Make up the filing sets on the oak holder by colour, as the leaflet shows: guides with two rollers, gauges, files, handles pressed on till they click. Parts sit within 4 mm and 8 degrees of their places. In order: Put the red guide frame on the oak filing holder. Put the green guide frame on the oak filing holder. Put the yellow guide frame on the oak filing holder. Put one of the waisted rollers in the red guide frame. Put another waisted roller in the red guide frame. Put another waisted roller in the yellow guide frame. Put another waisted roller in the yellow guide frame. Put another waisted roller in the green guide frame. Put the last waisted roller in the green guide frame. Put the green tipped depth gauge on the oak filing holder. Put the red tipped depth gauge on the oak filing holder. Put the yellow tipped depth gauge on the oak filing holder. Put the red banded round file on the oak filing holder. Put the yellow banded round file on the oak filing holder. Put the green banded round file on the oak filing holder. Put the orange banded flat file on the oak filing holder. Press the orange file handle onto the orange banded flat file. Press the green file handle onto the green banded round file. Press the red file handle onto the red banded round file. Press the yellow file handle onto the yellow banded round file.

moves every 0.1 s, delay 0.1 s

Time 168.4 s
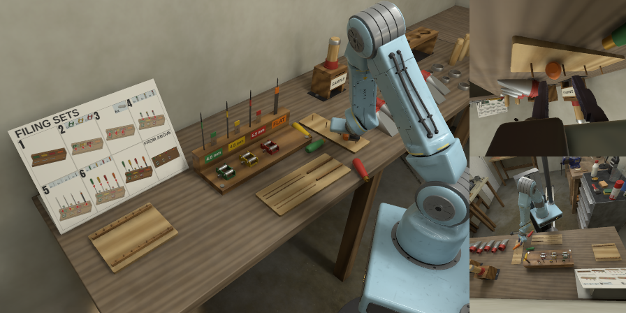C539 R600689520514575565403499523035e578576459

R501502502
hold
hold
R500502502
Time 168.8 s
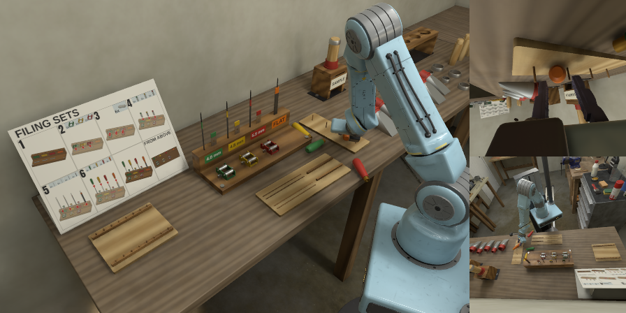C539 R601691521515576564403499524035e578577461

R501505504
R501508507
R501510509
R500508508
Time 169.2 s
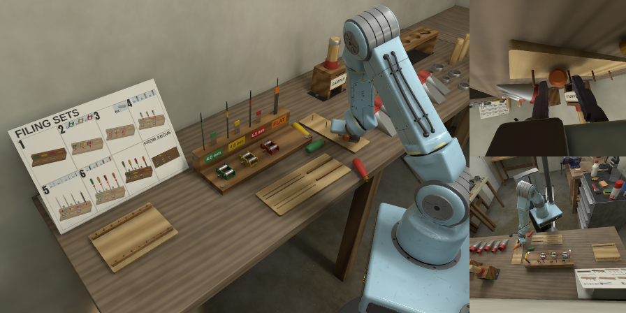C539 R602693523515576564403499524035e578579463

R499505505
hold
hold
R500500500500500500465
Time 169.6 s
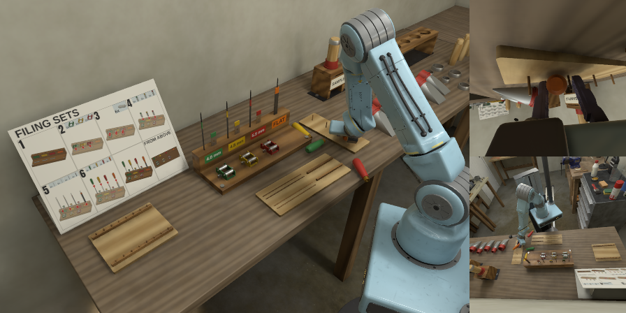C539 R602695525515576564403499524035e577582466

hold
hold
hold
hold
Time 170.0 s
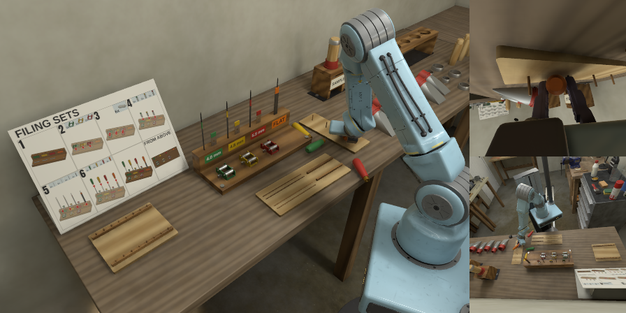C539 R602695525515576563403499524026e577582466

hold
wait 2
R499489500500500501500
R497479500499501502500
R492475501497504505500
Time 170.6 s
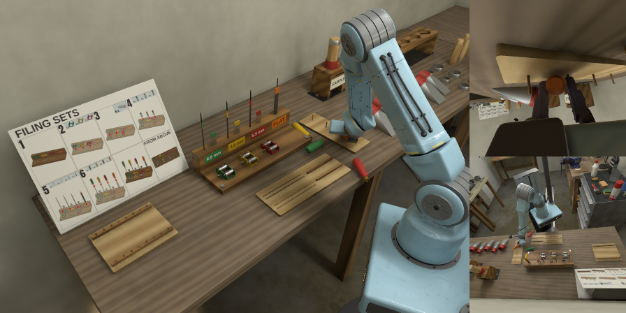C539 R601694525515576563403499524025e578580465

R487477502495507508500
R484478502493509510500
R481480502493511511500
R480481502493511512500
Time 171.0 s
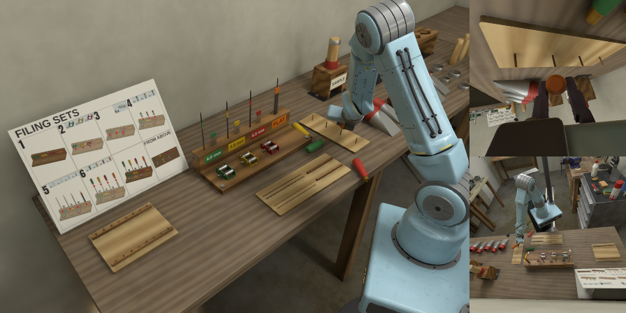C539 R596683525512582557406491533025e583572456

R480481502493511512500
R480480503492511513500
R479481503492511513500
R480481503493511512500
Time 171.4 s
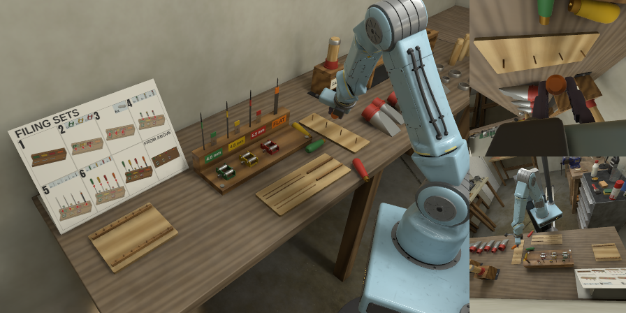C539 R587675526505589545416479550025e585568450

R479480502493511512500
R479480502492510512500
R480480503492510513500
R479480503493511513500
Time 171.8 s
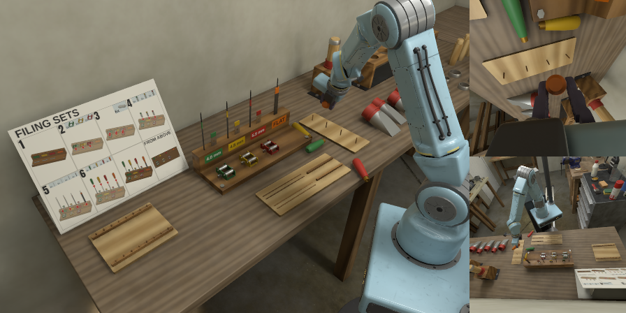C539 R578666527495594535430471566025e587566448

R479480503493511512500
R479480502492511512500
R479480503492511513500
R479480503493511513500
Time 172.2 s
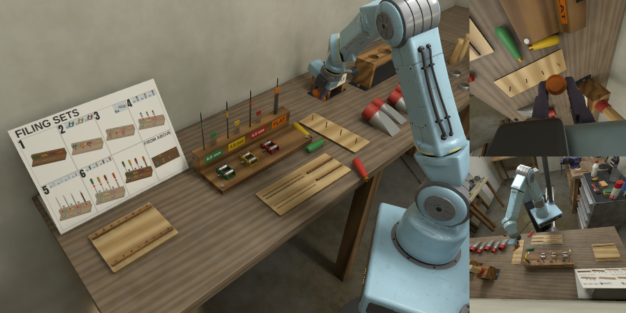C539 R569658528482595526448468579025e589565448

R479480503493511512500
R480480503492511512500
R480480503492511513500
R479479503493511513500
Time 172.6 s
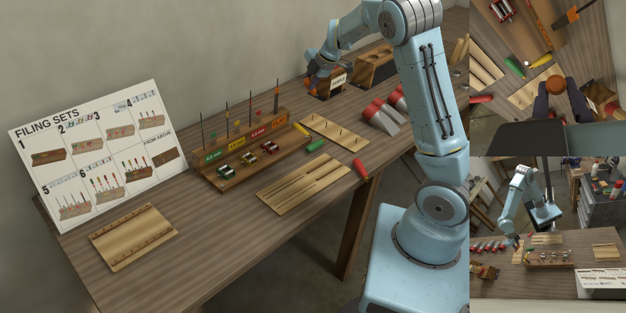C539 R560649529468593519468470590025e590565448

R478479503493511512500
R479480503493510512500e497502501
R479479504493511513500
R479479504493511513500
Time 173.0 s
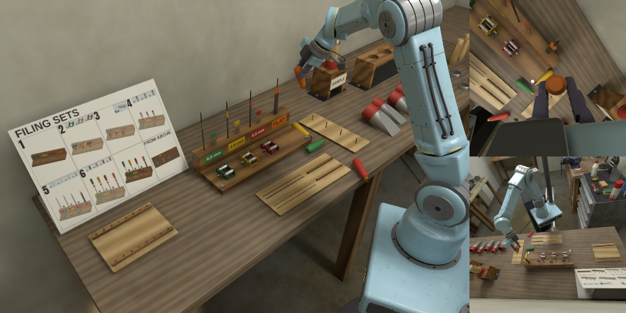C539 R551640531454587515488477597025e590565449

R479479504492511512500
R479479504492511512500
R479479503493511513500
R481481503493510512500
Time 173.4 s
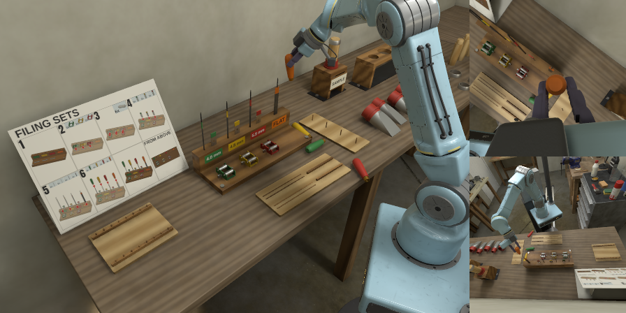C539 R542630532441580514508488599025e590565449

R482484503493509511500
R487495503496507508500
R494505502498504504500
R498506500
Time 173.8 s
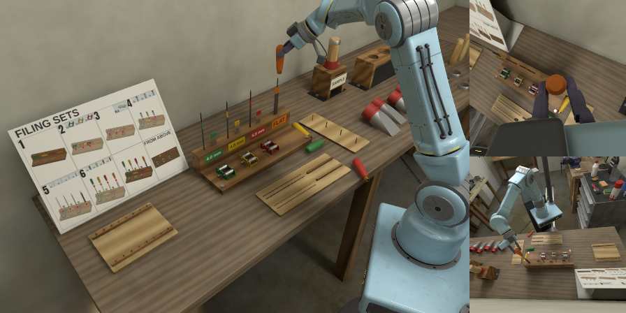C539 R534624534431571516523500597025e589566450

hold
hold
hold
R501502500
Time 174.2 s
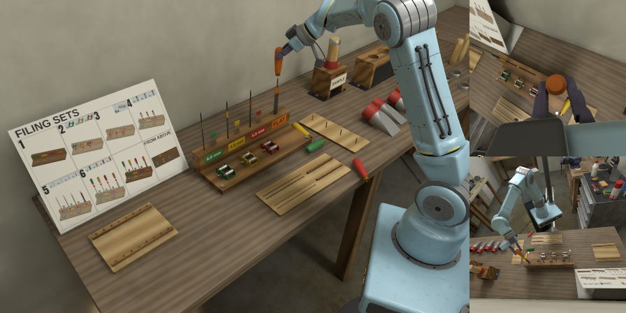C539 R534626534431570516524501597025e589566450

R501503500
R500506501
R500508500
R500510500
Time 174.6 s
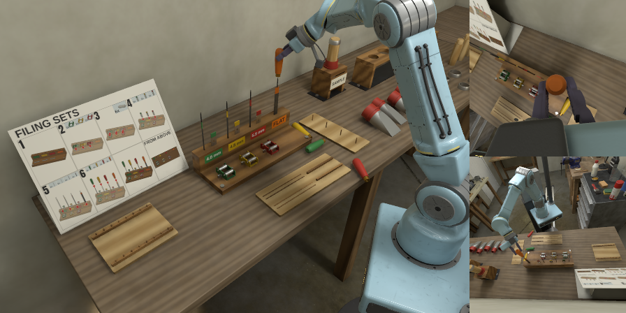C539 R534627534431570516524501597025e588566451

R501510500
R501512500
R500513500
R500513500
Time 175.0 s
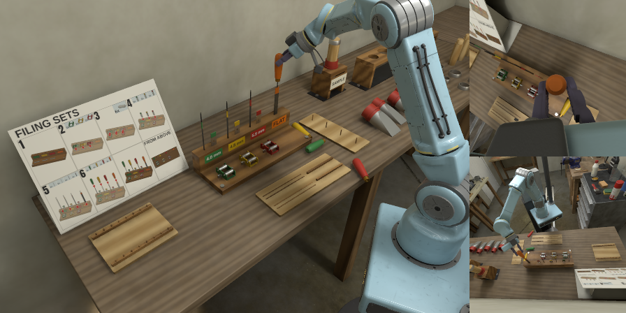C539 R534632534431570516524501597025e588567452

R500512500
R500508500
R500505500
R500506500
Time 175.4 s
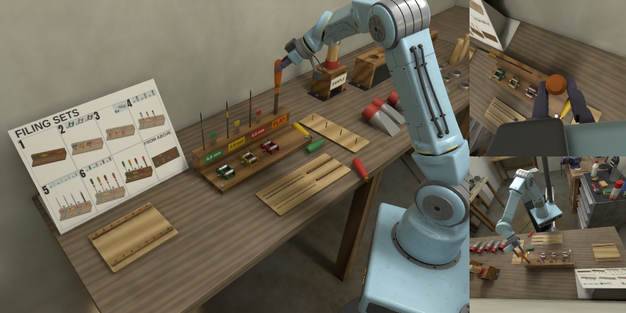C539 R534636534431570516524501597025e587568453

R500507500500500500500
hold
hold
R499506500
